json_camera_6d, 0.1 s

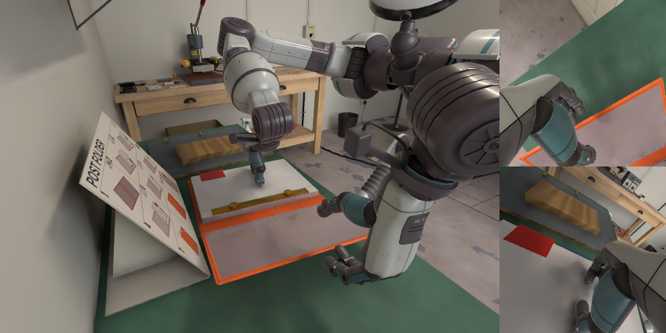R 22 36 833, 3 89 46, -16 -45 88, 19, tips 24 31 133, 25 86 135, 9 54 92. L 134 114 424, -33 20 92, -19 -97 14, 55, tips 20 -18 153, 30 -100 155, 6 -87 154. Base. Camera 434, -5 -89 -46
{"right": {"position": [0.022, 0.036, 0.833], "rotation": [-0.987, 0.100, -0.124, -0.156, -0.451, 0.879], "gripper": 0.019, "thumb": [0.024, 0.031, 0.133], "index": [0.025, 0.086, 0.135], "middle": [0.009, 0.054, 0.092]}, "left": {"position": [0.134, 0.114, 0.424], "rotation": [-0.926, 0.133, -0.355, -0.193, -0.971, 0.141], "gripper": 0.055, "thumb": [0.020, -0.018, 0.153], "index": [0.030, -0.100, 0.155], "middle": [0.006, -0.087, 0.154]}, "base": [0.000, 0.000, 0.000]}

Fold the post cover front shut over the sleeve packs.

{"right": {"position": [0.022, 0.039, 0.835], "rotation": [-0.987, 0.105, -0.122, -0.156, -0.445, 0.882], "gripper": 0.020, "thumb": [0.024, 0.031, 0.133], "index": [0.025, 0.087, 0.136], "middle": [0.009, 0.054, 0.093]}, "left": {"position": [0.132, 0.115, 0.427], "rotation": [-0.925, 0.135, -0.356, -0.195, -0.971, 0.137], "gripper": 0.061, "thumb": [0.020, -0.014, 0.153], "index": [0.030, -0.103, 0.154], "middle": [0.006, -0.087, 0.155]}, "base": [0.000, 0.000, 0.000]}
